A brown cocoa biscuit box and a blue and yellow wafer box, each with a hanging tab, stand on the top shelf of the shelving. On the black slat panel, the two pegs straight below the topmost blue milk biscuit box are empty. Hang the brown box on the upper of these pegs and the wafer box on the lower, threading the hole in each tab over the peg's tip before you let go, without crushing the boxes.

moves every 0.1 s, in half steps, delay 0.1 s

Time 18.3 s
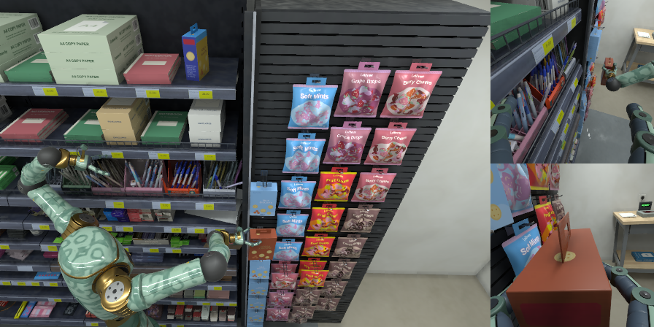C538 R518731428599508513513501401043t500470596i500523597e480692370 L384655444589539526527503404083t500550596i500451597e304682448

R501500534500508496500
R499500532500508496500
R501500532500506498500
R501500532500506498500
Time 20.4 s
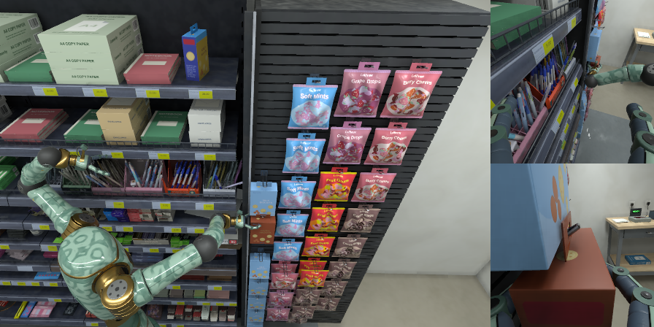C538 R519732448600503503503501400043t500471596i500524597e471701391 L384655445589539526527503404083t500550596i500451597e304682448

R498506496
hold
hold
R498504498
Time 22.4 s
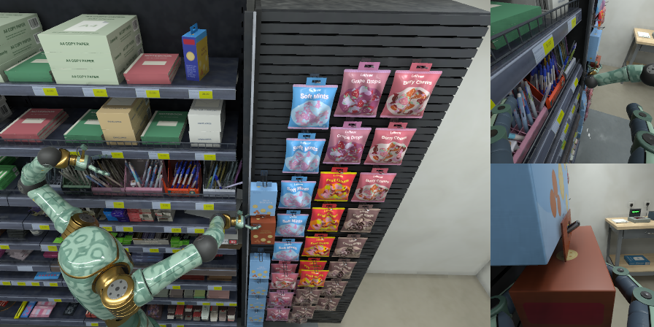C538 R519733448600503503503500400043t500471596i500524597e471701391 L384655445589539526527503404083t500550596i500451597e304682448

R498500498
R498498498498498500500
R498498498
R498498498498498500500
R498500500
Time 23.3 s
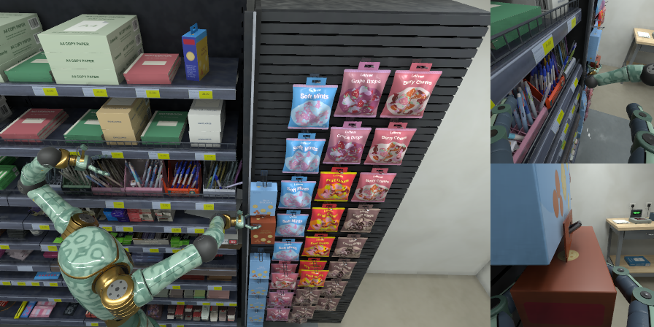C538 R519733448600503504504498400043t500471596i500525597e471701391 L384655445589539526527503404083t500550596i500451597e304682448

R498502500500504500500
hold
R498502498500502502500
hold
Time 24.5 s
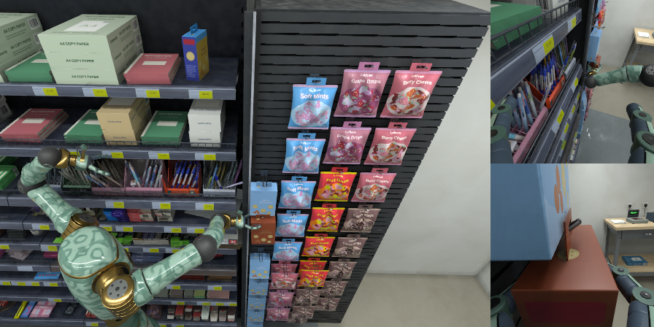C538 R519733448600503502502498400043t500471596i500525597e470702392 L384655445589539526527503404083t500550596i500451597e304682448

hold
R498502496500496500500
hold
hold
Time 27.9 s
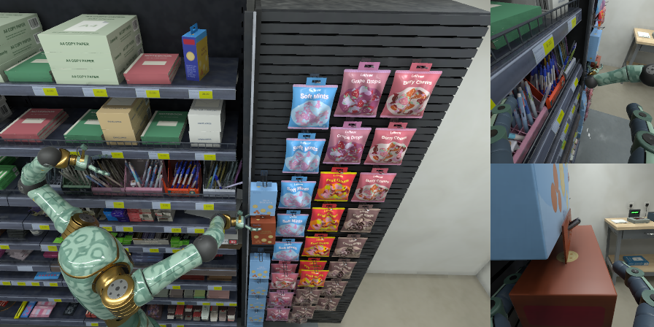C538 R520734448600503502502499400064t500463596i500537597e471702391 L384655445589539526527503404083t500550596i500451597e304682448

hold
R494498501
R474496500
R453496496500498502500
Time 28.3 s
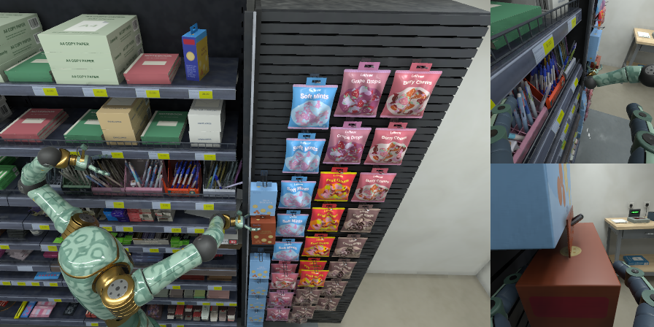C538 R518734448600503502503498400064t500463596i500537597e470702392 L384655445589539526527503404083t500550596i500451597e304682448

R443492489501494506500
R444486479499490510500
R455480468499484514500
R464474461500478518500
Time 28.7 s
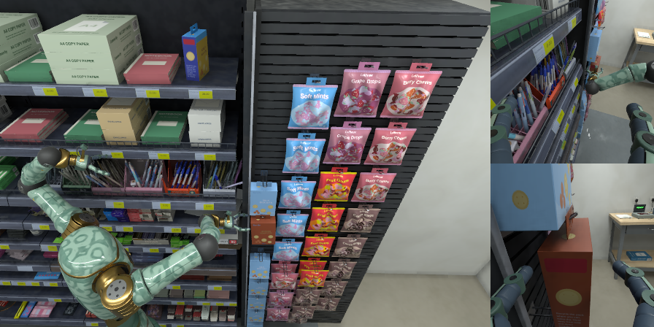C538 R506732446599509509509498400064t500463596i500537597e472697389 L384655445589538526527503404083t500550596i500451597e303682448

R472476460500478518500
R479480466499484514500
R486488481499492508500
hold
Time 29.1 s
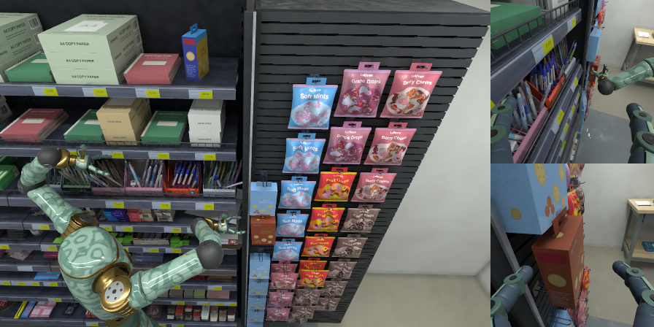C538 R501728439596520522522500402064t500463596i500537597e477689377 L384655445589539526527503404083t500550596i500451597e304682448

R500498498
hold
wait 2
R500498498
R502498500
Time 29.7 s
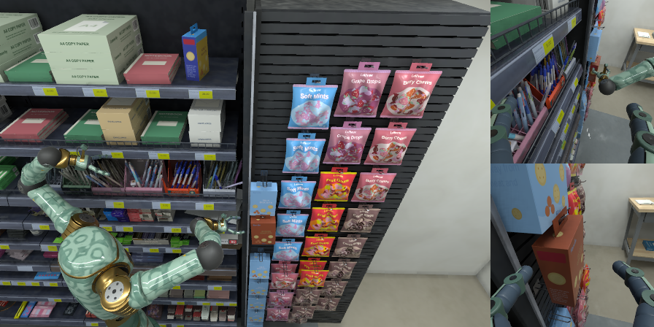C538 R500728439595521522523499403064t500463596i500537597e477689376 L384655445589539526527503404083t500550596i500451597e304682448

hold
hold
hold
R500496498 L500496496
R500490498e502496498 L500490496e500492500
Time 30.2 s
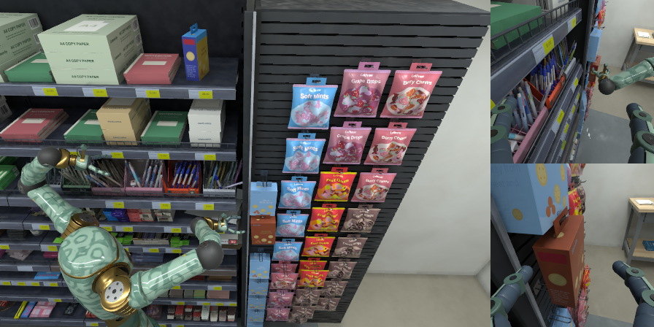C538 R501728439595521522523499403064t500463596i500537597e477689377 L384655445589539526527503404083t500550596i500451597e304682448

R498482496e502492496 L500484496e500484500
R500476496e502486496 L500476496e500476500
R500470496e502480496 L500468496e500470500
R500464496e502476496 L498462496e498464498
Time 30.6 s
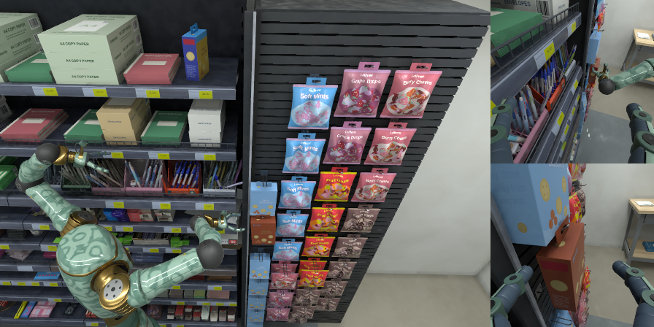C538 R501723439595521522523499403064t500463596i500537597e477687376 L384651445589539526527503404083t500550596i500451597e303679448

R500456496e502470496 L498456496e498456496
R500448496e502462496 L500450496e497450494
R500450496e500462496 L500450496e500450496
R500458498e500464498 L500456496e500458500
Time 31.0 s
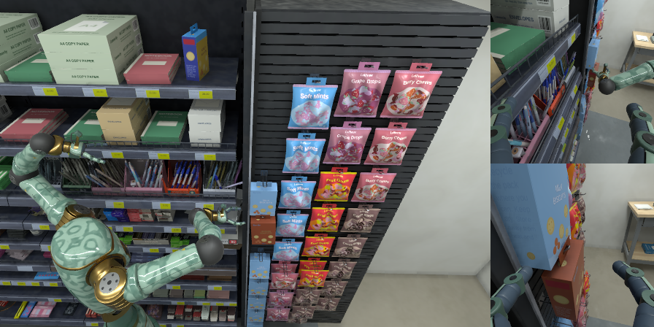C538 R501713439595521522523499403064t500463596i500537597e477680375 L384641445589539526527503404083t500550596i500451597e303669446

R500462498e500468500 L500462496e500460500
R498460498e500466498 L500462496e500460500
R498458496e500464498 L500460496e500460500
R500462496e500466498 L500460496e500460500
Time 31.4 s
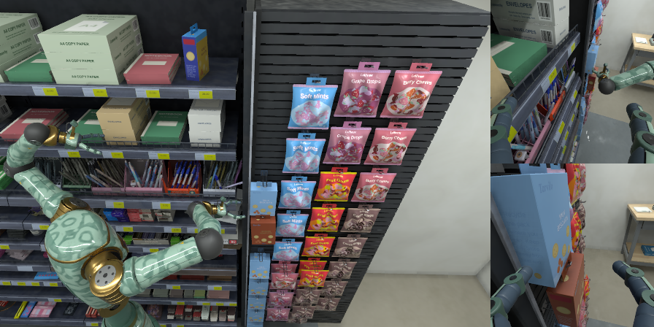C538 R500704439595521522523499403064t500463596i500537597e478672374 L384632445589539526527503404083t500550596i500451597e303660446

R500460496e500466498 L500458496e500458498
R500460498e500466498 L500460496e500460498
R500462498e500468498 L500462496e500462500
R500462496e500468498 L500462496e500462500
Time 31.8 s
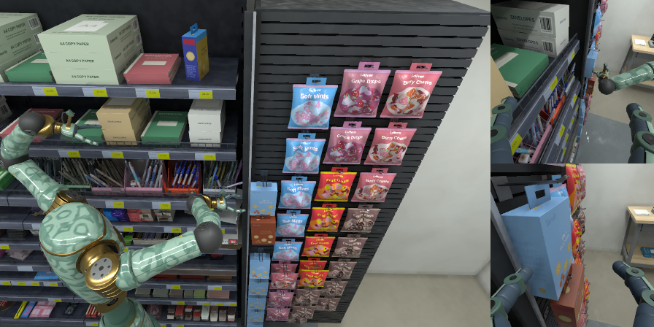C538 R501695439595521522523499403064t500463596i500537597e478664374 L384623445588539526527503404083t500550596i500451597e303651446

R500464496e500468498 L500464496e500464502
R500464496e500468500 L500464496e500464502
R500462496e500468500 L500462496e500462500
R500462496e500468498 L500462496e500462500
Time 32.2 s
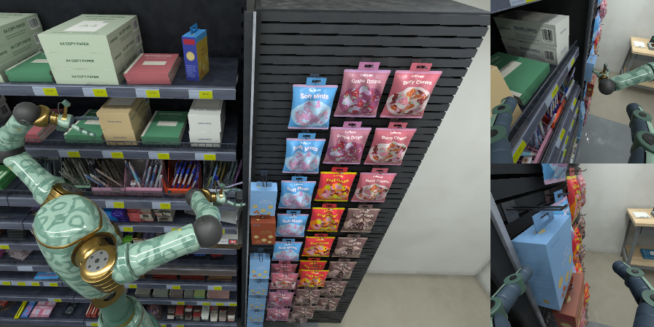C538 R501687439595521522523499403064t500463596i500537597e478657373 L384615445589539526527503404083t500550596i500451597e303643446

R500462496e500468498 L500462496e500462500
R500460496e500466500 L500462496e500462500
R500460496e500466500 L500462496e500462500
R500462496e500468500 L500462496e500462500
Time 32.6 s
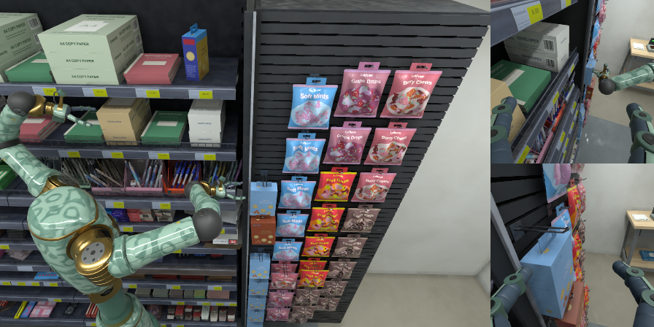C538 R501679439595521522523499403064t500463596i500537597e478649373 L384607445589539526527503404083t500550596i500451597e303635446

R500462496e500468500 L499462494e500462500
R500464496e500468500 L499462494e500462500
R500462496e500466500 L500460496e500462500
R500462496e500468500 L498462496e500462500
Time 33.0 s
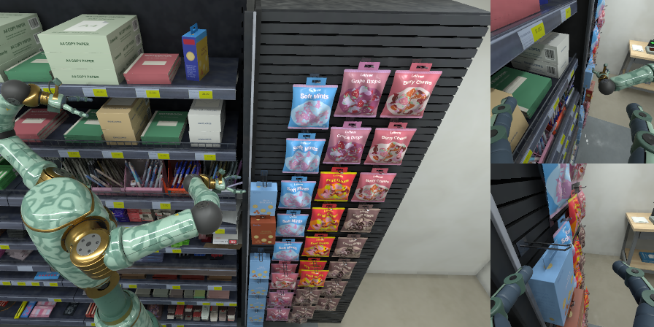C538 R501671439595521522523499403064t500463596i500537597e478642373 L384599445589539526527503404083t500550596i500451597e302626446

R500460498e500466500 L498462496e500462502
R500458496e500464500 L500458496e500458500
R498460496e500466498 L500460496e500458500
R498458496e502464498 L499458494e500458502
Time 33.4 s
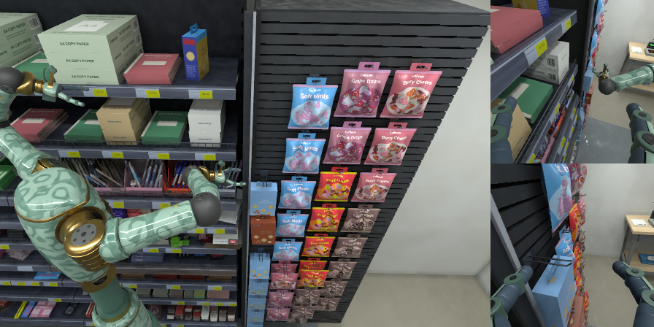C538 R501662439595521522523499403064t500463596i500537597e478634373 L384590445588539526527503404083t500550596i500451597e302617446

R500454496e500462498 L499454494e502456500
R500460496e500466498 L500460496e502462500
R500466496e500472500 L500468496e500468502
R500466498e502472500 L500466496e500464502
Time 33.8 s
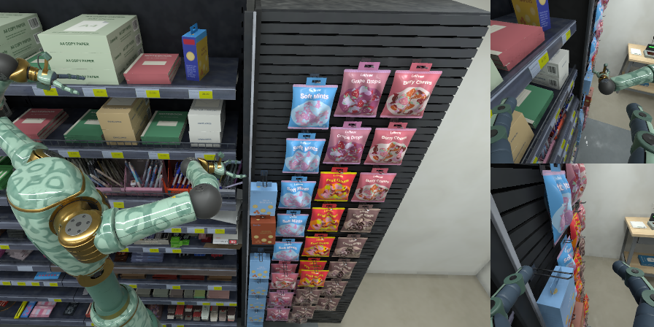C538 R501653439595521522523499403064t500463596i500537597e478626372 L384581445589539526527503404083t500550596i500451597e302609446

R500466498e502470500 L500464496e500464504
R500470496e500472500 L500470496e501470508
R500478496e500480500 L500480496e501478506
R498486496e500488500 L498486496e500486502
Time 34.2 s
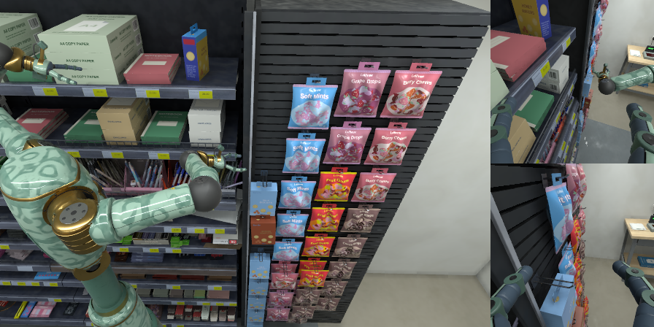C538 R501647439595521522523499403064t500463596i500537597e478619372 L385575445589539526527503404083t500550596i500451597e302601447

hold
hold
hold
hold
R490474497504486504500t500495500i500506500e502472484
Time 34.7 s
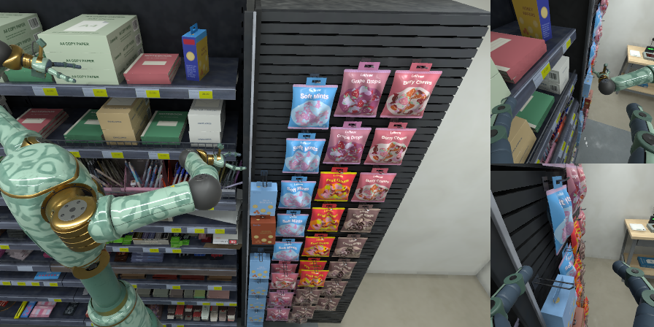C538 R500646439595521522523499403064t500463596i500537597e478618372 L384574445589539526527503404083t500550596i500451597e302600447

R480450498507474509500t500488500i500512500e505452465
R472432497507466513500e505452451
R468418497507462513500
R464408501505458514500
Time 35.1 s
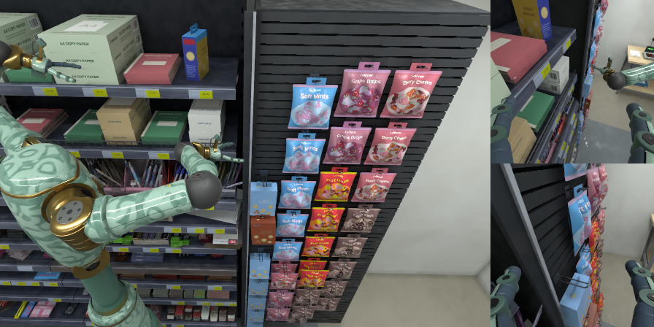C538 R495634440587526543542506410083t500451597i500549597e479610366 L384573445589539526527503404083t500550596i500451597e302600447

R461402508501454512500
R459398516500454502500
R458398520499456494500
R454402522503458490500
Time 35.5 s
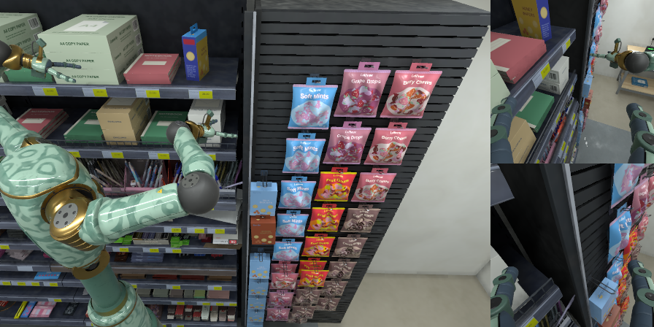C538 R486613444566530569570509429083t500450596i500549597e479602355 L384573445589539526527503404083t500550596i500451597e302600447

R452406525511456487500
R450408527515456489500
R448408527515460491500 L499498494
R449408531511470493500
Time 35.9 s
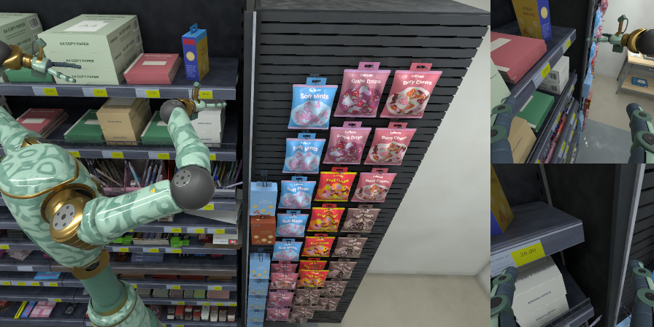C538 R475592450542518589590507457083t500450596i500549597e477596353 L384573445589539526527503404083t500550596i500451597e302600447

R447408537508478495500e475454536
R446412547504482496500
R449418557501484494500
R454428565503484492500
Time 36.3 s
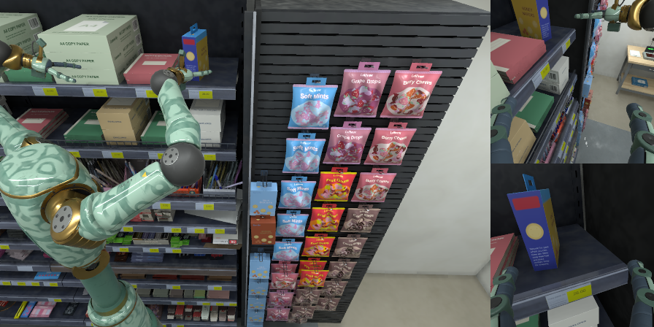C538 R464572460526513596596505473083t500450596i500549597e472587360 L385573445588539526527503404083t500550596i500451597e302600447

R462442566505484491500
R478462560503488494500
R491480549504492496500
R498490524
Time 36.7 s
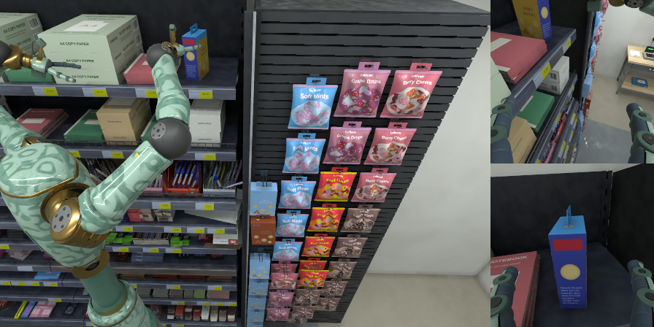C538 R456562476517509598599500483083t500450596i500549597e464582375 L384573445589539526527503404083t500550596i500451597e302600447

R500496504
hold
hold
hold
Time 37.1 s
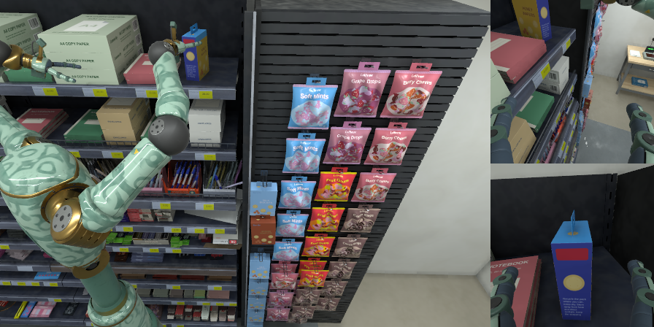C538 R456561478516508598599500484083t500450596i500549597e462582378 L384573445588539526527503404083t500550596i500451597e302599446

hold
R506506526t500508500i500488500
R511512555500500502500t500512500
R510512567t500511500
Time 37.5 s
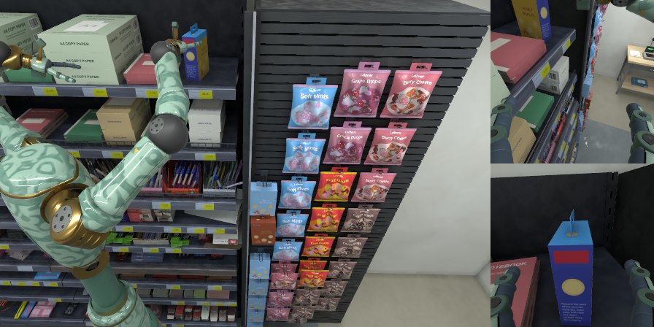C538 R457562482516508598599500484078t500455597i500544598e461583381 L384573445589538526527503404083t500550596i500451597e302600447

R510508565t500509499i500491499
R509504551t500507500i500490500
R507502531t500506500i500489500
R505500510500500500500t500505500i500489500
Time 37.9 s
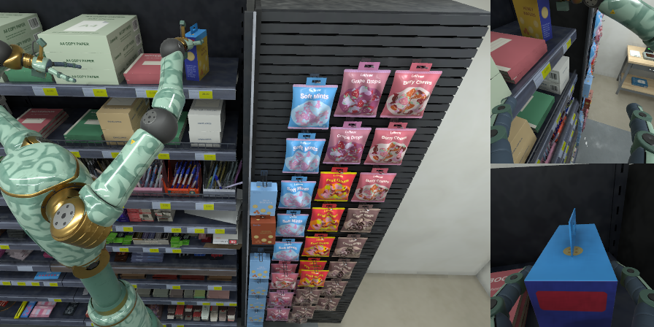C538 R459564497516509598599500484054t500466596i500532597e452587395 L384574445589539526527503404083t500550596i500451597e302600447

R502498496t500506500i500490500
Rt500506500i500495500
Rt500499500i500496499
Rt500503500i500489498
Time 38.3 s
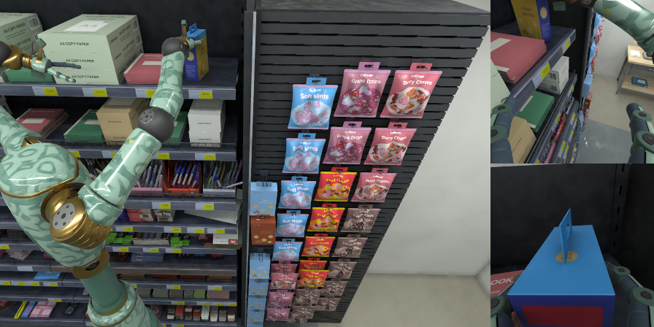C538 R460564498516509598599500484045t500470597i500526597e449588398 L384573445588539526527503404083t500550596i500451597e302599446

Rt500508499i500482495
Rt500510499
Rt500514498i500482495
hold
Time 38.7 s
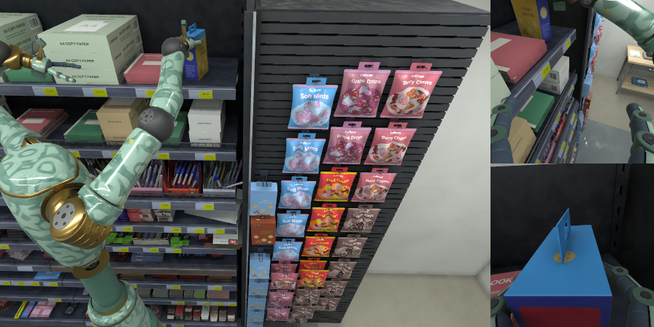C538 R460564498516509598599500484043t500469596i500524597e449588399 L384573445589539526527503404083t500550596i500451597e302599447

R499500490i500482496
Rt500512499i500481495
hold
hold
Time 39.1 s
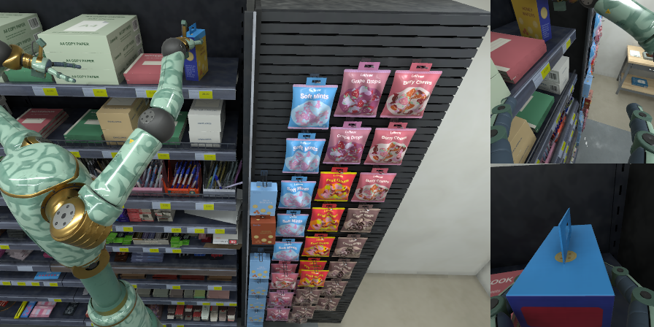C538 R460564498516509598599500484043t500470596i500524597e449588398 L384573445589539526527503404083t500550596i500451597e302599446

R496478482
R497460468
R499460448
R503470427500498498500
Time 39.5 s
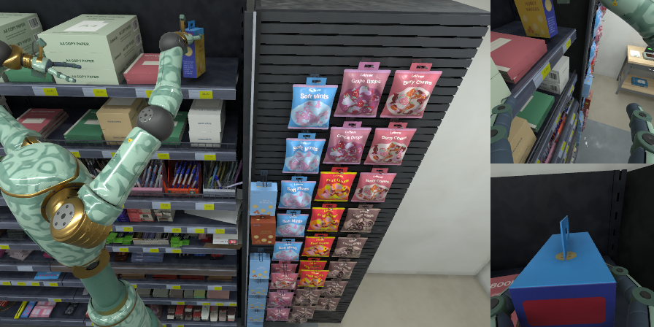C538 R459559494516509598599500484042t500470596i500523597e449586396 L384573445589539526527503404083t500550596i500451597e302599446

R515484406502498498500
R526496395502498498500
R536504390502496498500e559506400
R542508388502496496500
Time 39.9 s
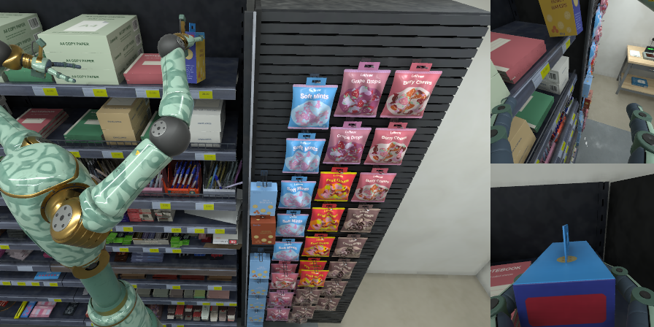C538 R464556474514508599599499486042t500470596i500523597e462583379 L385573445589539526527503404083t500550596i500451597e302599446

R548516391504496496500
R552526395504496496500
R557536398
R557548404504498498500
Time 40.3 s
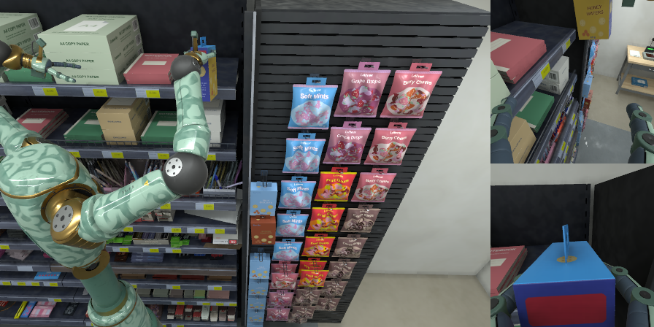C538 R475561451512505599599496488042t500470596i500523597e473589356 L384573445589539526527503404083t500550596i500451597e302600447

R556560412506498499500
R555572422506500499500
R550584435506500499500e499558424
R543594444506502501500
